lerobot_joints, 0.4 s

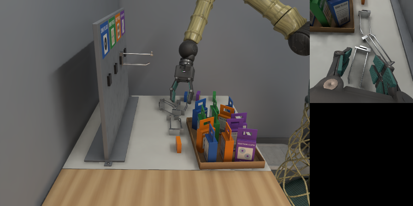R joints 156 49 -6 120 -36 -13 -39, 669 -409 56, 44 35 -82, 62 -79 0, 62. Torso joints 556. Camera 1418 489 522, -52 -76 -38, -83 56 -1
{"j1.pos": 156.1, "j2.pos": 49.3, "j3.pos": -5.8, "j4.pos": 119.8, "j5.pos": -36.1, "j6.pos": -12.9, "j7.pos": -38.9, "grip.pos": 55, "t1.pos": 555.7}

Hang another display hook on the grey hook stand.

{"j1.pos": 151.3, "j2.pos": 48.8, "j3.pos": -3.8, "j4.pos": 119.2, "j5.pos": -36.3, "j6.pos": -9.2, "j7.pos": -38.7, "grip.pos": 55, "t1.pos": 555.7}
